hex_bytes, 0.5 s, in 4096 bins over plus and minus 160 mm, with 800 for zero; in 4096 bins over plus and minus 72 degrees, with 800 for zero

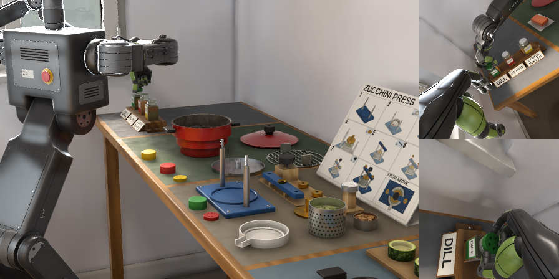R -292 514 2579, 0 100 0, 13 0 99, 20, tips 17 23 106, 17 71 108, 7 45 63, -10 43 56, -22 42 51. L -529 337 2459, 0 100 0, -93 0 -37, 69, tips 15 -5 125, 24 -89 126, 6 -89 125, -10 -40 66, -22 -39 60. Base. Camera 611, 0 27 96, 100 1 0

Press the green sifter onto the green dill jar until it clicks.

7FE81A78D800800800AEF7E677A8047EF88A7F98007E58598027E28327F87FD820800800800800800800488800800800800800800800800800800800800800800800800800800
